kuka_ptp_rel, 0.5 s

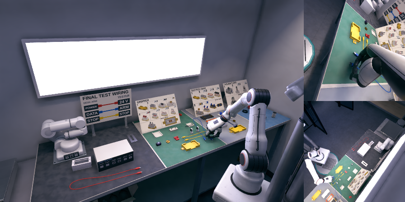R joints 57 19 115 25 62 -148, 404 -335 10, 2 -18 -98, 71 69 -11, 0, tips 26 58 150, 27 77 152, 9 61 98, -14 57 88, -30 56 79. Torso joints 483. Base. Camera 27 937 921, 59 -69 -42, -76 -65 2

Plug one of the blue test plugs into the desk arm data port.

PTP_REL {A1 0.12, A2 1.31, A3 -0.73, A4 0.92, A5 1.84, A6 -1.70}
SET_thumb({thumb_x -0.5, thumb_y 4.4, thumb_z 2.3})
SET_index({index_x 0.3, index_y -4.6, index_z 2.4})
SET_middle({middle_x 0.0, middle_y 0.5, middle_z 4.8})
SET_ring({ring_x 0.0, ring_y -0.2, ring_z 3.6})
SET_little({little_x -0.4, little_y -0.8, little_z 3.4})
